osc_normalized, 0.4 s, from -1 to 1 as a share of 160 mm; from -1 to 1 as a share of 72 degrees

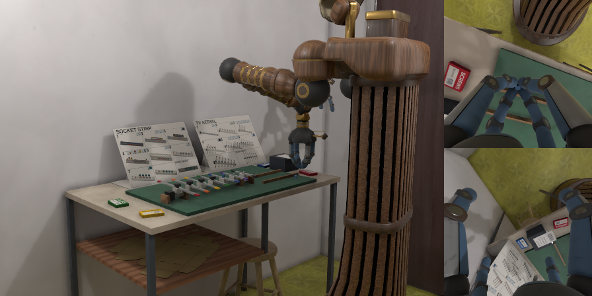R 450 -678 318, 0 0 -100, 0 100 0, 195, tips 0 -110 179, 109 0 179, 0 109 179, -109 0 179. L 317 -221 88, 0 0 -100, -78 63 0, 9, tips 0 14 179, 14 0 179, 0 -15 179, -15 0 179. Base. Camera -612 1918 573, 53 -83 -17, -84 -54 0

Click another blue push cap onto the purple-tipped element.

[0.000, 0.003, 0.002, 0.000, 0.000, 0.000, -1.00, 0.000, 0.000, 0.000, 0.000, 0.000, 0.000, 0.000, 0.000, 0.000, 0.000, 0.000, 0.000, 0.270, 0.400, 0.250, 0.000, 0.002, -0.068, 1.00, 0.000, -0.010, -0.008, -0.014, -0.001, -0.014, 0.005, 0.020, -0.013, 0.019, -0.005, -0.015, 0.000, 0.000, 0.000]
